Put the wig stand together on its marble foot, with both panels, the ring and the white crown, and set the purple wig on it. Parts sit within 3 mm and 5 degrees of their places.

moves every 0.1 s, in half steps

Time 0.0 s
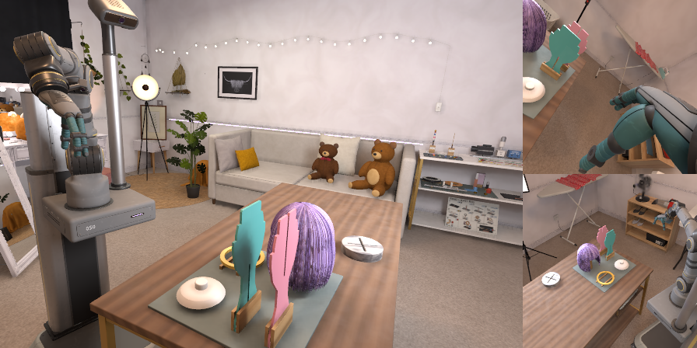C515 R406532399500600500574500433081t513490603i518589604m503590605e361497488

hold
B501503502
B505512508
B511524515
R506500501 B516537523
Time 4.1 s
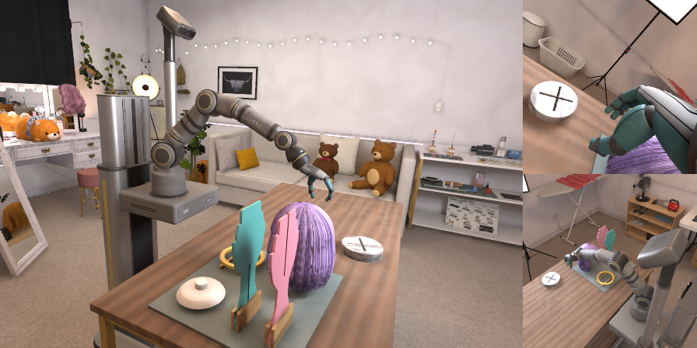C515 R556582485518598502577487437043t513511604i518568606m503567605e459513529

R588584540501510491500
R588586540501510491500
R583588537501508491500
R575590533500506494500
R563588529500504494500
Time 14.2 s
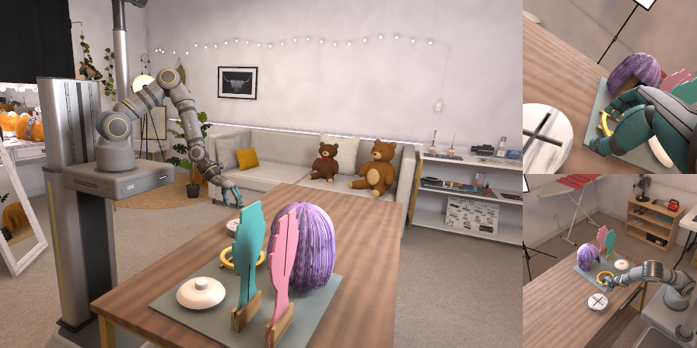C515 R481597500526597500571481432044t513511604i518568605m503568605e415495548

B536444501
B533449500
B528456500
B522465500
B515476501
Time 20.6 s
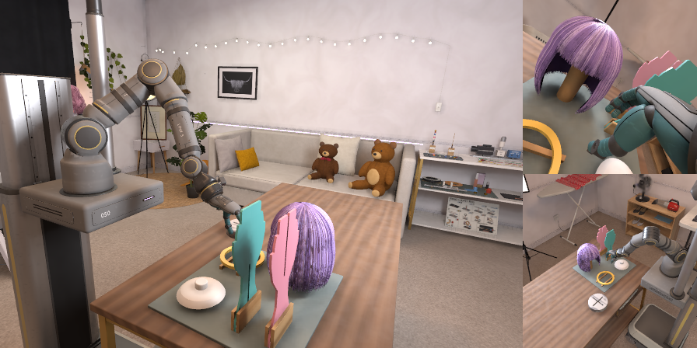C515 R490593439525597500571481433051t513507604i518571605m503571605e420492487

R543406448495492504500m500501500
R547396442495492504500
R552394443493490504500
R553394440493488504500
R552396436491488505500
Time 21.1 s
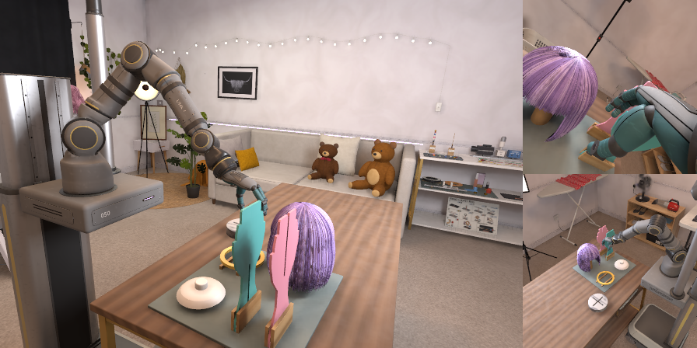C515 R500572428523597497576480438053t513506604i518572605m503572605e415483474

R550398431491488505500
R545404420491488505500
R540414409491488505500
R529434393493488504500
R521456383492490502500
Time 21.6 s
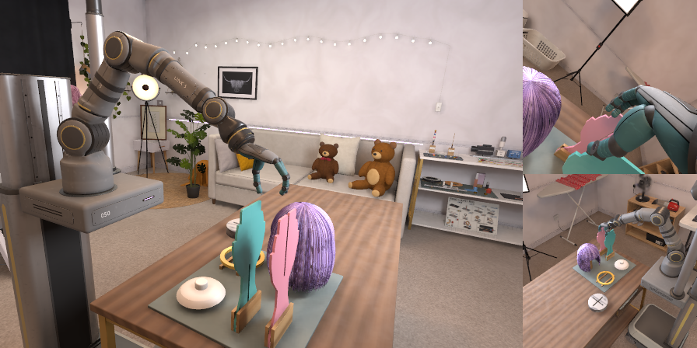C515 R509554413519598492582480446053t513506604i518572605m503572605e412480456

R513486383494492502500
R508510393496494501500
R506526421498496501500
R503530447
R501522475
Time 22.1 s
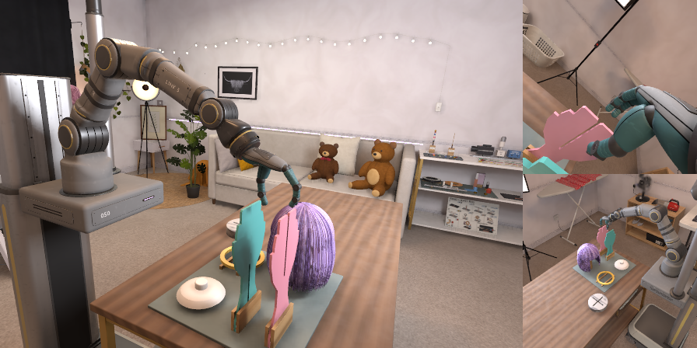C515 R512554390518598490585479451053t513506604i518572605m503572605e415486441

R499512490
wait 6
R500500500
hold
hold
R499516498
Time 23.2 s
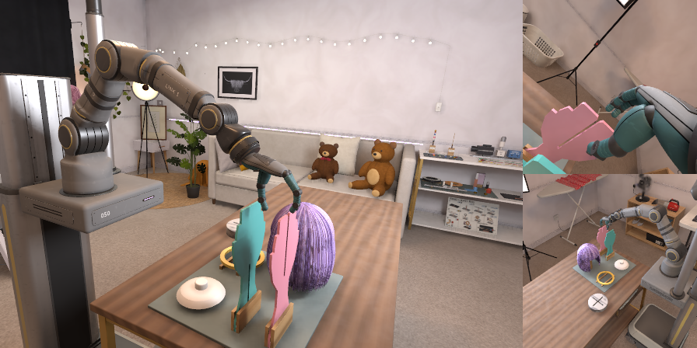C515 R512555389518598490585479451053t513506604i518572605m503572605e415487440

R498530499
R498548499
R498554499
R498548499498500501500
R498540499
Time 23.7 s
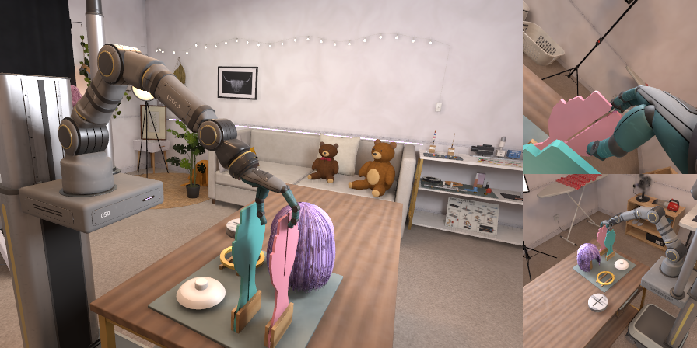C515 R511564389518598490585479451053t513506604i518572605m503572605e418489438

hold
R499510498
hold
R500500500
hold
Rt501507500i500494500m500494500
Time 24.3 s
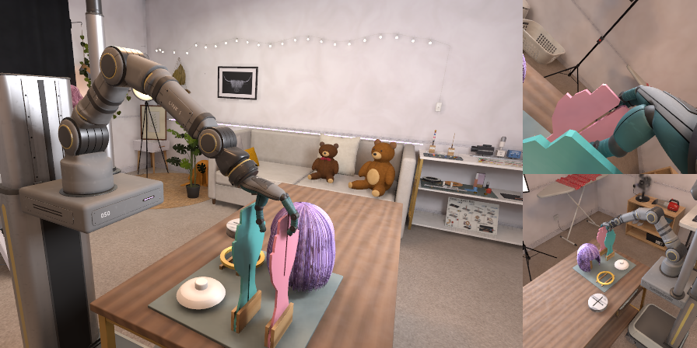C515 R511567389518598489585479451053t513507604i518572605m503572605e419490438

Rt501512500i500493500
Rt501513500i500493500m500494500
Rt501515498i500495500m500494500
Rt501515497
Rt502515497
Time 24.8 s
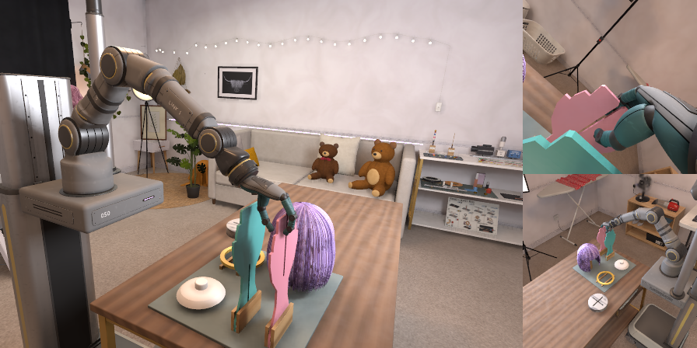C515 R511567389518598489585479451024t515527603i518563605m503563605e419490438

Rt502514496i499498500m500498500
Rt502513495i499498500m500497499
Rt502512495i499497500m500496499
Rt502510496m500495499
Rt502509497i500497500
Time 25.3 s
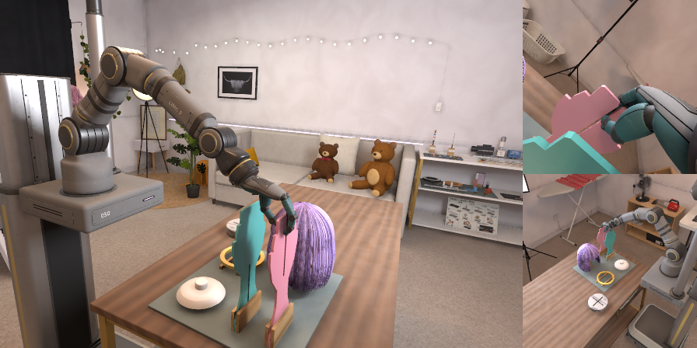C515 R511567389518598489585479451004t518545597i517562605m503562605e419490438

Rt501508497
Rt501508496i501498500
Rt501508496
Rt500508496i502499500m500497499
R500496500i501500500
R499484498i500500499m501497499
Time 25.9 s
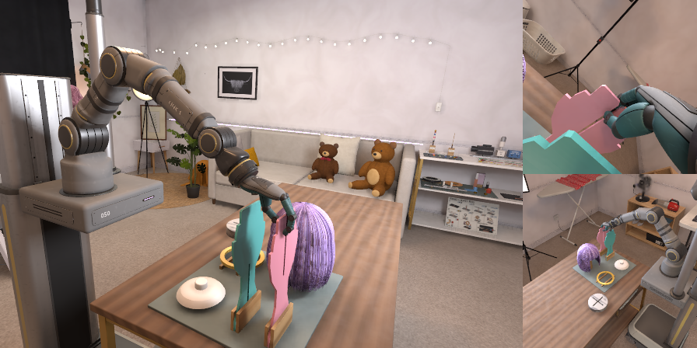C515 R511567389518598489585479451000t518551595i519563606m503563605e419490438

R499466498t500505497i499500499
R499446498i498499499
R500434500
R500436500
R499446498
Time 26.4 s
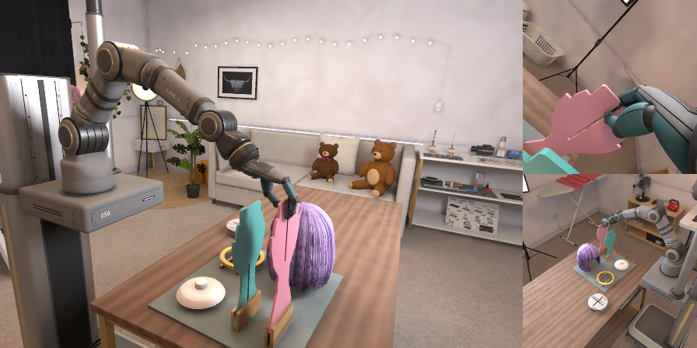C515 R511557389518598489585479451000t518552595i517563605m504563605e416487440

R499466498
hold
Ri501498500m499500500
Ri502496501m498501501
Rm498502501
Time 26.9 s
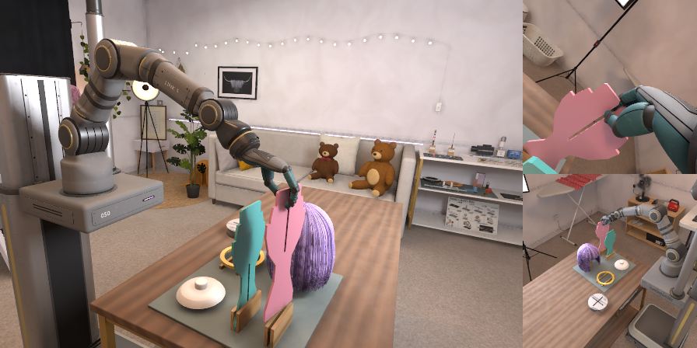C515 R511553389518598489585479451000t518553595i517564605m503563605e415486440

R498496501i502496501
R498480501i501494500m500499499
R497456505499500498500i500493499m501497498
R496424514498498494500
R493398525495498491500
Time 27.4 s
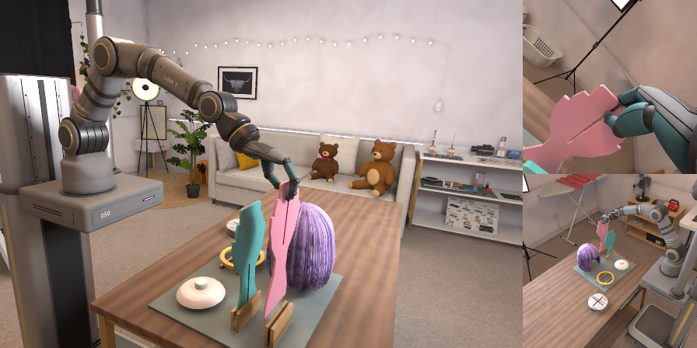C515 R511547390519598489585478452000t518552595i519562606m503563605e413484441

R487382541495496489500i499501499m501499500
R485378555495496489500i498503499m501498501
R482380566495496489500i497504499m501497501
R481386575495494489500i498501499m501496501
R481392585497494490500t499504497i499497499
